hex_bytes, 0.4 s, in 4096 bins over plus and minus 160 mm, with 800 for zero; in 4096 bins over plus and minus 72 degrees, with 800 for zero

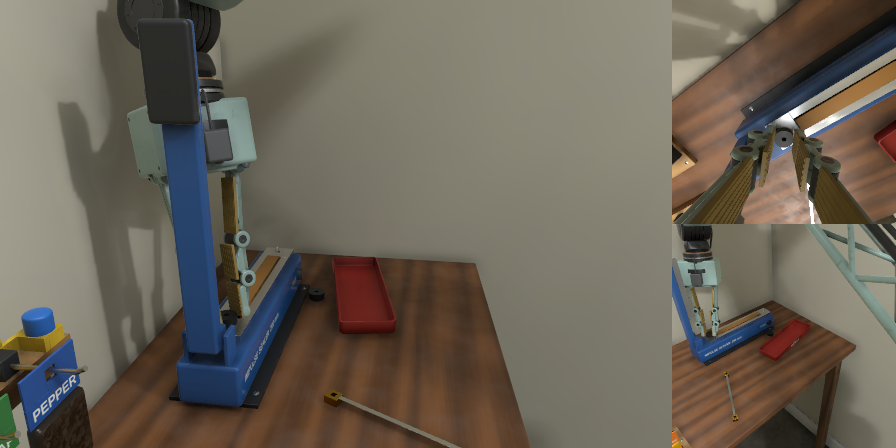R -137 296 572, 15 97 -16, 76 -1 65, 25. Camera 400, 0 32 95, 100 -1 0

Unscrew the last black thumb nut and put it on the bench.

7F17FA80E7FC7FA7F7CC2
